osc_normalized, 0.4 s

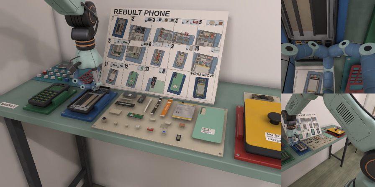R 541 120 24, 2 1 -100, 44 90 1, 0, tips 0 -6 130, 7 4 131, -7 4 131. Camera -39 -345 397, 79 38 -48, 42 -91 -2

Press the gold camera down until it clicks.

[0.003, 0.000, 0.046, 0.000, 0.000, 0.000, 1.00, 0.000, 0.006, -0.004, -0.009, -0.006, -0.008, 0.009, -0.006, -0.007]
